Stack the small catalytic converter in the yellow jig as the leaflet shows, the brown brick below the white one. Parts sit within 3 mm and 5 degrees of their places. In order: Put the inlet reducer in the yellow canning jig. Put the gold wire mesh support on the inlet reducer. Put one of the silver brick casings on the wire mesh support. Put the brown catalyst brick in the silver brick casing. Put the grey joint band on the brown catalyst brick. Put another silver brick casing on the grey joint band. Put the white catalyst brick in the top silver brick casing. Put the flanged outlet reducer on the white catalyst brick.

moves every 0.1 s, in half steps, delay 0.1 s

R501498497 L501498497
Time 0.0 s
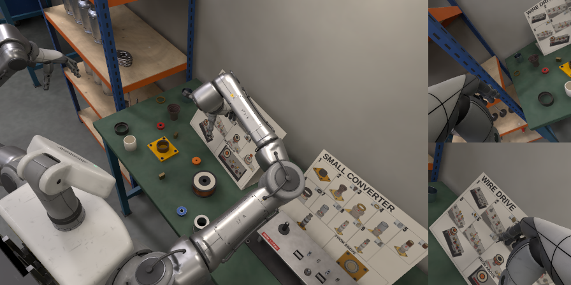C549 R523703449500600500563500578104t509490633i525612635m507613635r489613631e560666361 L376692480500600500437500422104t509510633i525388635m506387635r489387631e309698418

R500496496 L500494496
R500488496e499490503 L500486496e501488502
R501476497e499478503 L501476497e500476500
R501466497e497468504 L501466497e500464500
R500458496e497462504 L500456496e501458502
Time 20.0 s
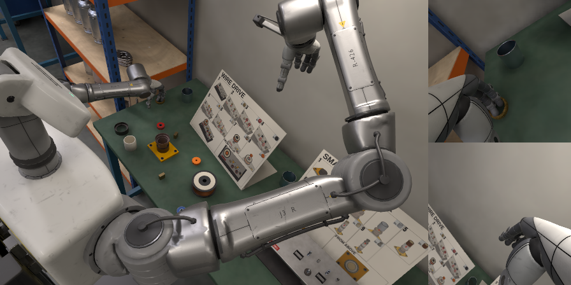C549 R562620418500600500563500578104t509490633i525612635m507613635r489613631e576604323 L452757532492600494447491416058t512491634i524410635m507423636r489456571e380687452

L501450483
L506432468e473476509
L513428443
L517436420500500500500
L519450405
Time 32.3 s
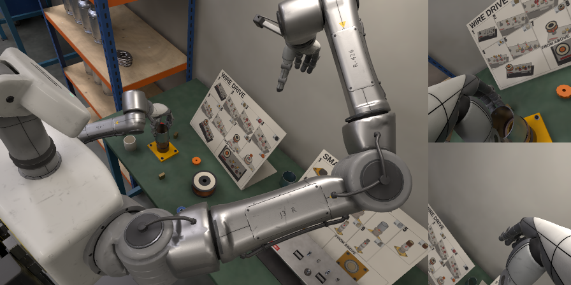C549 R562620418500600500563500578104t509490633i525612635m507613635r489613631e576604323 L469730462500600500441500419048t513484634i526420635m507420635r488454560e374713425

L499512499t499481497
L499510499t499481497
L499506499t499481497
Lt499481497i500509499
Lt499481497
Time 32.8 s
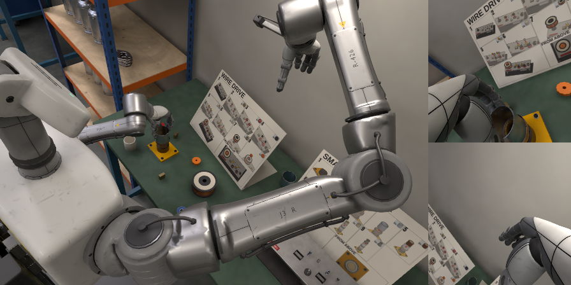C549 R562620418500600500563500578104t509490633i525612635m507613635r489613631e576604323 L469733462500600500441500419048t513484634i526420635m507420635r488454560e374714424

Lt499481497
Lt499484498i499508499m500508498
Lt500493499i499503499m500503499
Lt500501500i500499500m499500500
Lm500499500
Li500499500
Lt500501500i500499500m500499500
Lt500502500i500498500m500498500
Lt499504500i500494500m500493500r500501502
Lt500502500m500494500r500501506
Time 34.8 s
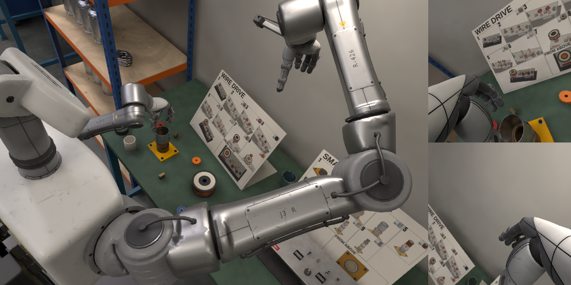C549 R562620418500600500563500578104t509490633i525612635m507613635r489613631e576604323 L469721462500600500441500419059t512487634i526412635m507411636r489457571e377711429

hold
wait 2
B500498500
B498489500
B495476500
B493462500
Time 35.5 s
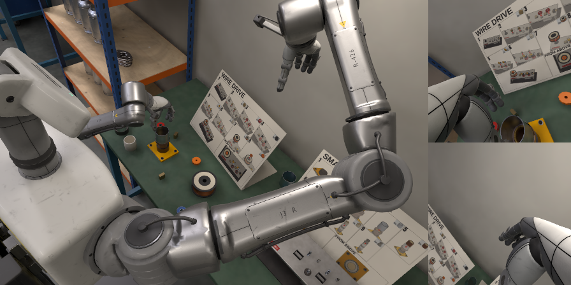C549 R563620417500600500563500578104t509490633i525612635m507613635r489613631e578604322 L470721462500600500441500419059t512487634i526412635m507411636r489457571e379711427

B491452500
L506494489 B490445500
B489442500
B490443500
B491448500
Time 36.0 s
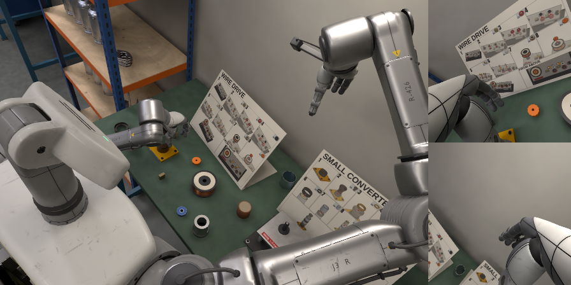C549 R582620395500600500563500578104t509490633i525612635m507613635r489613631e595604301 L488720440500600500441500419059t512487634i526412635m507411636r489457571e396711407

B492456500
B494468500
B496482500
hold
hold
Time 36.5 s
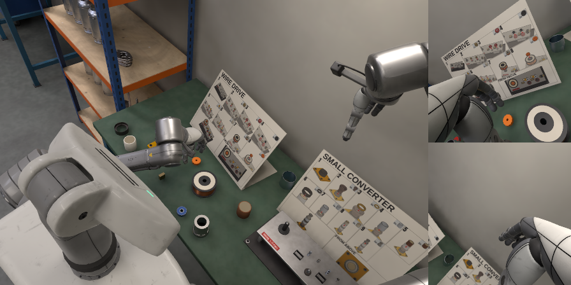C549 R596620379499600501563500578104t509490633i525612635m507613635r489613631e608604286 L502720424499600500441500419059t512487634i526412635m507411636r489457571e409711391

hold
hold
hold
hold
hold
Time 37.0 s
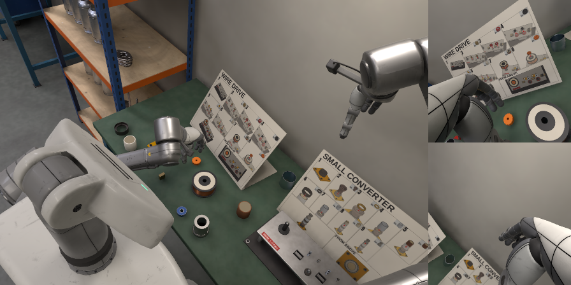C549 R594620380500600500563500578104t509490633i525612635m507613635r489613631e608604286 L501720425500600500441500419059t512487634i526412635m507411636r489457571e409711391

hold
hold
L516504488m500501500
L540510472t500494500i500503500m500503500r500500499
L563516456t500499500i500501500m500502500r500500501
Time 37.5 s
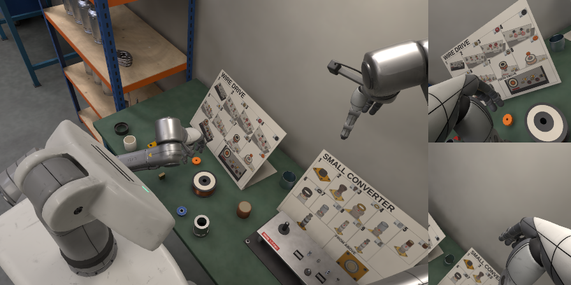C549 R594620380500600500563500578104t509490633i525612635m507613635r489613631e608604286 L504721423500600500441500419059t512487634i526412635m507412636r489457571e413713390

L579522444t500495500i500503500m500503500r500499500
L587526441t500501500i500499500m500500499r500500501
L587528441i500499500m500499500
L585528442i500499500m500499500e573508480
L584530440500502497500
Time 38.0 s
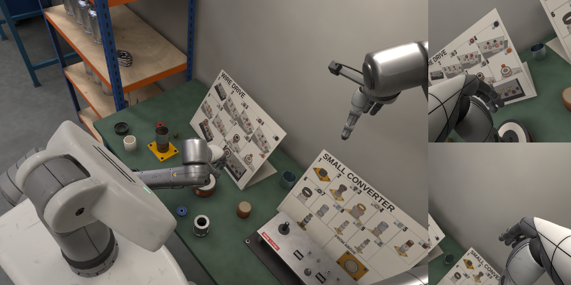C549 R595620380500600500563500578104t509490633i525612635m507613635r489613631e608604286 L526728408499600500441499419055t513484634i526413636m507413635r489457572e434717384

L582534442
L581536443e568502474
L575538449e557488497
L562538458e544478519
L538534474e526478525
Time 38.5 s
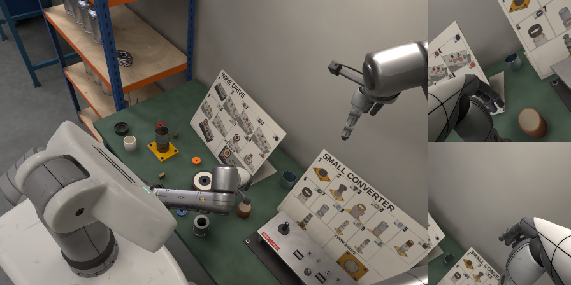C549 R595620380500600500563500578104t509490633i525612635m507613635r489613631e608604286 L549738394500600500441500420055t513485634i526413636m507413635r489457572e451715381

L518526487e512488513
L503514494
hold
hold
hold
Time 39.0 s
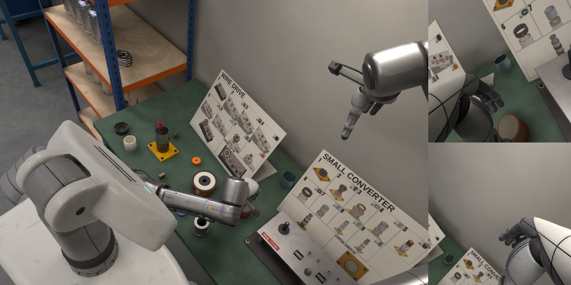C549 R594620380500600500563500578104t509490633i525612635m507613635r489613631e608604286 L553743391500600500440500420055t513485634i526413636m507413635r489457572e452714383

hold
hold
hold
L496500501
hold
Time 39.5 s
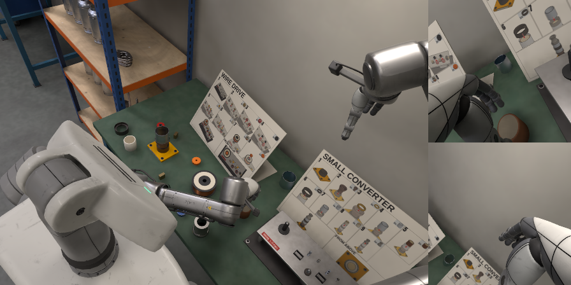C549 R595620380500600500563500578104t509490633i525612635m507613635r489613631e608604286 L553743391500600500440500420055t513485634i526413636m507413635r489457572e452714383

hold
hold
L499512499
L499524499
L497524497
L497518497
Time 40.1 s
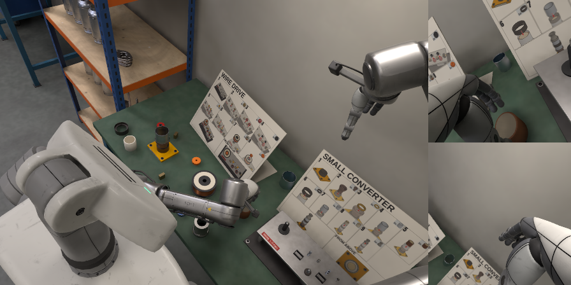C549 R595620380500600500563500578104t509490633i525612635m507613635r489613631e608604286 L553746391500600500440500420055t513485634i526413636m507413635r489457572e451715382

L497508500
hold
hold
hold
Lt501496500i500503500m500504500
Lt501495500i500505500m500505500
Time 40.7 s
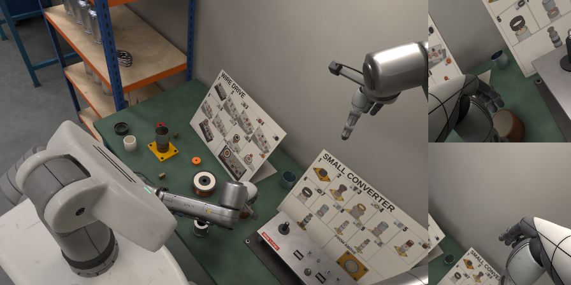C549 R595620380500600500563500578104t509490633i525612635m507613635r489613631e608604286 L553749391500600500440500420055t513485634i526413636m507413635r489457572e451715381

Lt501495500i500505500m500505500
Lt501495500i500505500m500505500
Lt500501500i500505500m500505500
Lt500497499i500502499m500502499r500500499
Lt501489498i499504499m500503498r500500497
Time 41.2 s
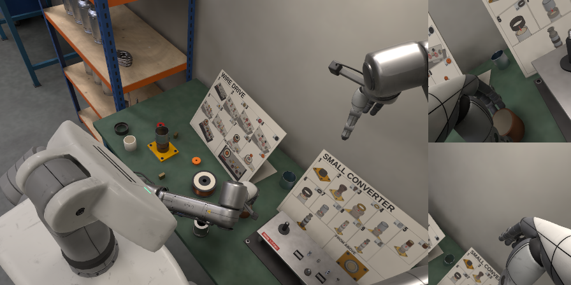C549 R595620380500600500563500578104t509490633i525612635m507613635r489613631e608604286 L553749391500600500440500420046t513482634i526419636m507420636r489457572e451715381

Lt502481497i499505499m500505498
L497492500t501481497i499507499m500507498r500500497
L497482500t501483497i499509499m500509498r500500497
L491462505t501483497r500500497
L478442514t501483497r500500497
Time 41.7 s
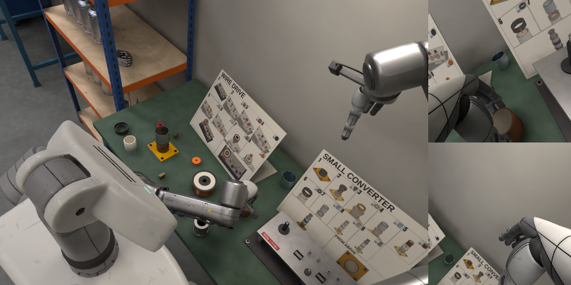C549 R595620380500600500563500578104t509490633i525612635m507613635r489613631e608604286 L553746391500600500440500420043t514479634i526419635m507419635r489457567e451715381

L462432529t501483497r500500497e484484536
L445434544t501483496r500499497e468480545
L434440555t501483496r500499497
L426448561t501483496
L423454564t501483497r500499498
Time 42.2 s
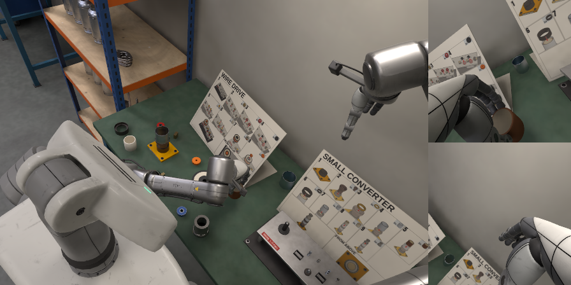C549 R595620380500600500563500578104t509490633i525612635m507613635r489613631e608604286 L540730402501600500440501420043t514479634i526419635m507420635r489456562e443712390

L423458564t501483497
L422462565t501483497r500499499e434474538
L420466564500500503500t501483497r499498499
L422468565t501483497
L422470565t501483496
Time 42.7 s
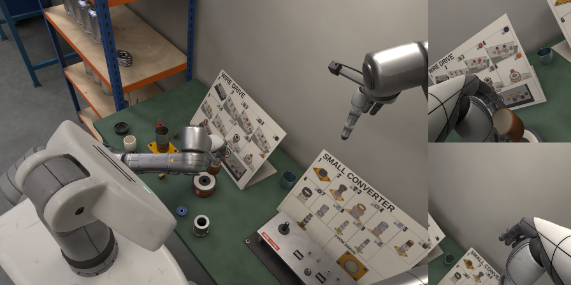C549 R594620380500600500563500578104t509490633i525612635m507613635r489613631e608604286 L517719422500600500440500420043t514479634i526419635m507420635r489453560e421705400

L419472565t501483496
L419474565t501483496e423464519
L420478567t500483497
L420480567t500483497
L419482568t500483497
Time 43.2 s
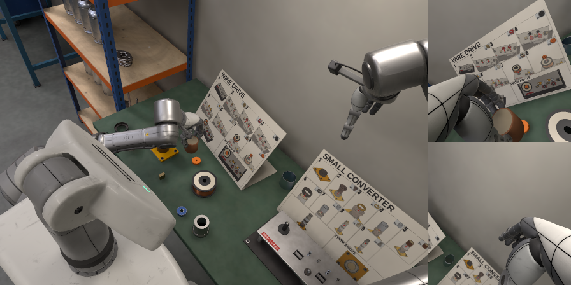C549 R594620380500600500563500578104t509490633i525612635m507613635r489613631e608604285 L495713440500600500440500420043t514479634i526419635m507420635r488453560e399696404

L420486567t500483497
L420490567t500483497
L420496564t500483497m500508498
L429506556t500483497
L444516545t500483497
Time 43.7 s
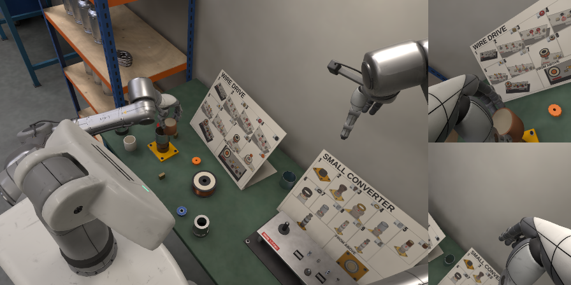C549 R594620380500600500563500578104t509490633i525612635m507613635r489613631e608604286 L474712458500600499440499420043t514479634i526419635m507420635r488453560e382688402

L465520529t500483497
L484520512t500483497
L496514501503500500500t500483496
Lt500483496
Lt500483497
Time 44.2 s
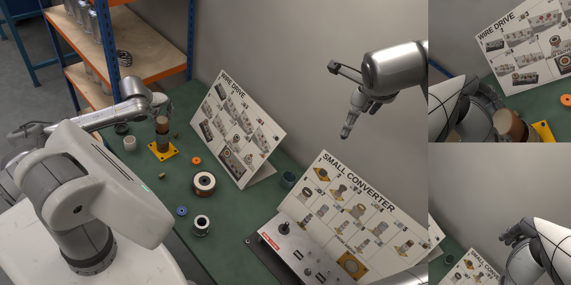C549 R594620380500600500563500578104t509490633i525612635m507613635r489613631e608604286 L469716463500600500440500420043t514479634i526419635m507420635r488453560e379688400

Lt500483497
Lt500483497
Lt500483497
Lt500483497
L502496496t500483497
L503496494t500483497
Lt500483497
Lt500483497
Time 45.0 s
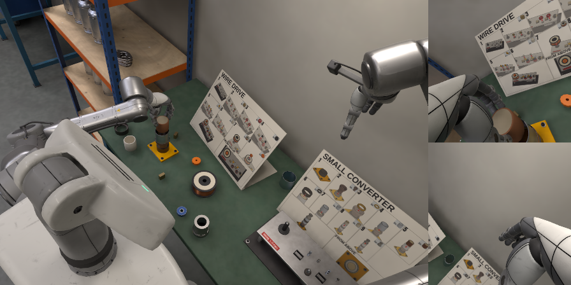C549 R594620380500600500563500578104t509490633i525612635m507613635r489613631e608604286 L470716462500600500440500420043t514479634i526419635m507420635r488453560e379688400

Lt500483496
L497498497t500483496
L496502496497500497500t500483496
L495508494497500494500t500483497
L495512494499500496500t500483497
L497516497t500483497
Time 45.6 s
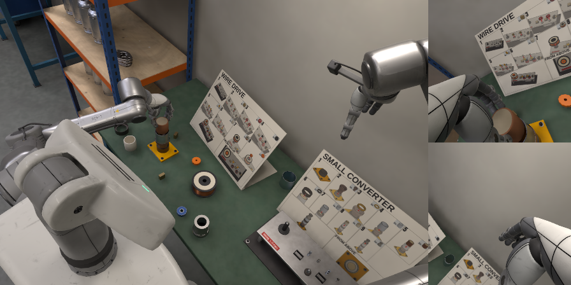C549 R594620380500600500563500578104t509490633i525612635m507613635r489613631e608604286 L469718462503600499440501420043t514479634i526419635m507420635r488453560e378689398

L500522497t500483497
L500528497t499483497
L500528497t499483497
L499528496t499483497
L499522496t499483497
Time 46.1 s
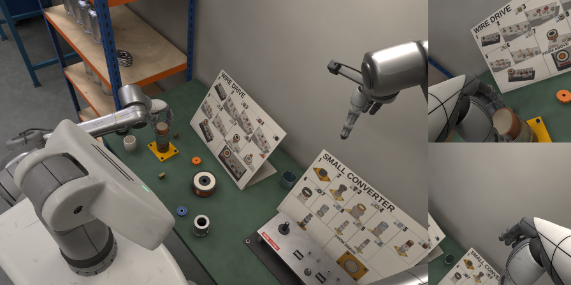C549 R594620380500600500563500578104t509490633i525612635m507613635r489613631e608604286 L469726462503600499440500420043t514479634i526419635m507420635r488453560e378693396

L500514497t499483496
Lt499483496
L500500497t499483497
Lt499483497
Lt499483497
Lt499486498i500507499m500506499
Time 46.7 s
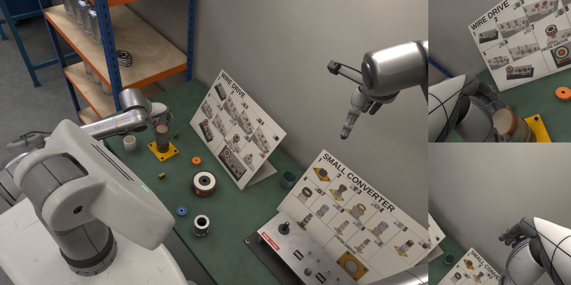C549 R594620380500600500563500578104t509490633i525612635m507613635r489613631e608604286 L469728462503600499440501420043t514479634i526419635m507420635r488453560e379694395

Lt500495500i500503500m500503500
Lt500501500i500499500m500499500
hold
Li499499500
Lt500500499i500499500m500499500
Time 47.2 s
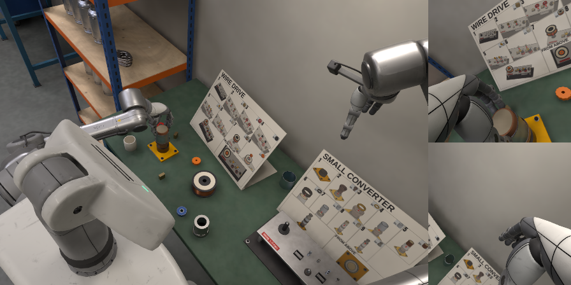C549 R594620380500600500563500578104t509490633i525612635m507613635r489613631e608604286 L469728462503600499440501420047t513481634i526418636m507418635r488453560e379694395

Lt500502500i500497500m500497500
Lt499506500i500494500m500493500r500501503
Lt499509500i500491500m500491500r500501505
Lt499507500i500494500r500501506
Lr500501506
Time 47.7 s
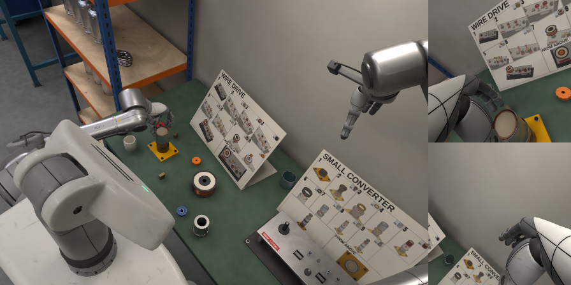C549 R594620380500600500563500578104t509490633i525612635m507613635r489613631e608604286 L469728462503600499440501420061t512488634i526410636m507410635r489454564e379694395

Lr501501505
L500496497r501502504
L500482497
L497468497r500501502
L486464505
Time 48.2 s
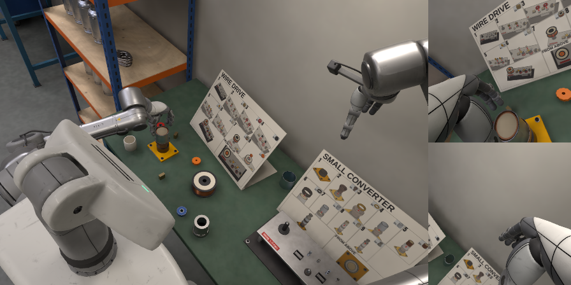C549 R594620380500600500563500578104t509490633i525612635m507613635r489613631e608604286 L469725462503600499440501420065t512490634i526409636m507408635r489456571e378692396

L471470513
L445490526
L420508537
L409524542500500503500
L407532544
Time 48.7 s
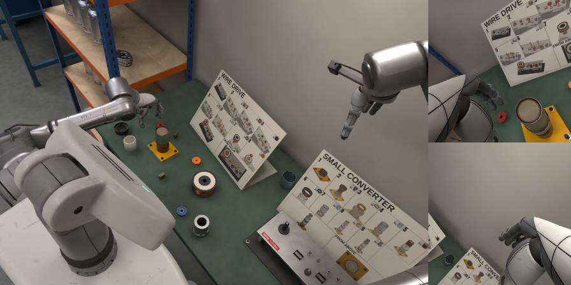C549 R594620380500600500563500578104t509490633i525612635m507613635r489613631e608604286 L453724470502600499440500420065t512490634i526409636m507408635r489457571e369685394

L412538542501500501500
L416544541503500503500
L417550540
L420556537
L432558532
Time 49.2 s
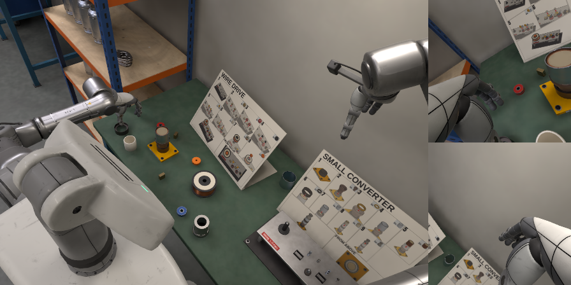C549 R594620380500600500563500578104t509490633i525612635m507613635r489613631e608604286 L431736481500600499440500420065t512490634i526409636m507408635r489456571e363682391

L446558524
L468548513
L486534502
L496516498
hold
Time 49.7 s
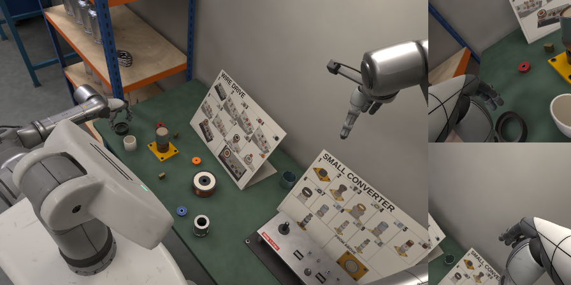C549 R594620380500600500563500578104t509490633i525612635m507613635r489613631e608604286 L421750486500600499440500420065t512490634i526409636m507408635r489456571e364685390

hold
hold
L500514497
L502528496
L502528496501500501500
L500518497
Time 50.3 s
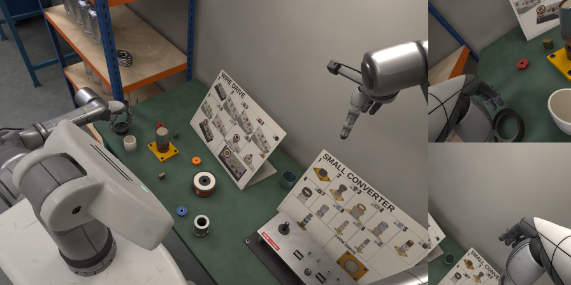C549 R594620380500600500563500578104t509490633i525612635m507613635r489613631e608604286 L421754486500600499440500420065t512490634i526409636m507408635r489456571e366687390

L500508497
hold
hold
Lt500498500i500501500m500502500
Lt501495500i500504500m500505500
Lt501495500
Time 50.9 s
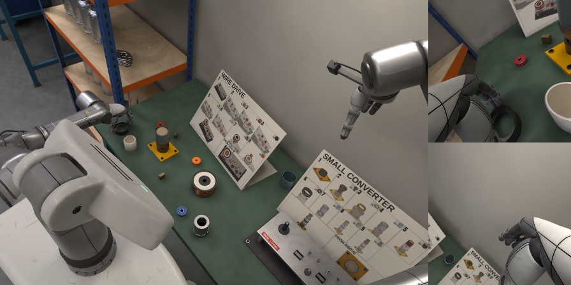C549 R594620380500600500563500578104t509490633i525612635m507613635r489613631e608604286 L421756486500600500440500420064t512489634i526409636m507409635r489456571e366688389

Lt501495500i500504500m500505500
Lt500501500i500505500m500505500
Li500505500m501500500
Lt500499500i500500499m500501500
Lt501489499i499501499m500502499r500500499
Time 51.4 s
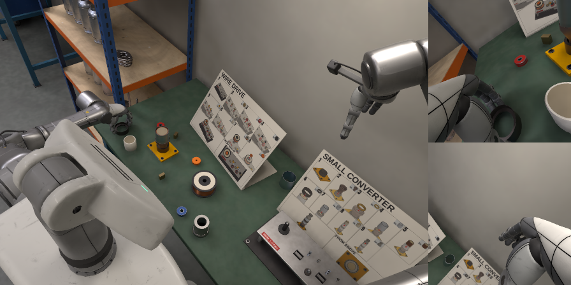C549 R594620380500600500563500578104t509490633i525612635m507613635r489613631e608604286 L421756486500600500440500420058t512488634i526415636m507414635r489456571e366688389

Lt501482498i499504499m499507498r500500497
Lt501481498i499508500m500509498
L500494497t501483498r500500497
L500486497t501483498i499510499m500510498r500500497
L503472497t501483498r500500497
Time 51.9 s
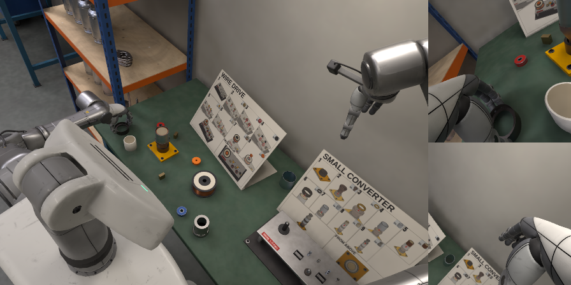C549 R594620380500600500563500578104t509490633i525612635m507613635r489613631e608604286 L421756486500600500440500420054t513484634i526414636m507414635r489456568e366687389

L509450495t501483498r500500497
L516428488t501482498r500499497
L535418479t501482497i500508499r500499497
L551418473t501481497r500499497
L564424466t501481497
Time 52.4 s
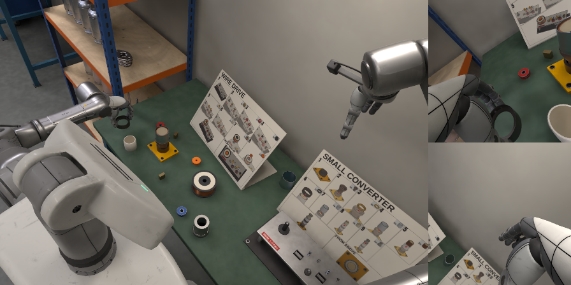C549 R594620380500600500563500578104t509490633i525612635m507613635r489613631e608604286 L427740483500600500440500420054t513485634i526415635m507415635r489455563e362682390

L571432462t501482497i499508499r500499498
L577438460t501482497
L580444457t500482497r500499499
L583452455t500482498r500499499
L586460455t500482498
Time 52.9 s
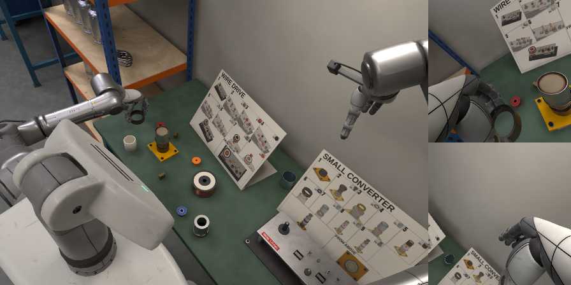C549 R594620380500600500563500578104t509490633i525612635m507613635r489613631e608604286 L444725474499600500440500420054t513485634i526415635m507415635r489454561e365682393

L586472455t500482498
L583482457t500482497
L567500464t500482497
L547516474t500482497
L523522484t500482497
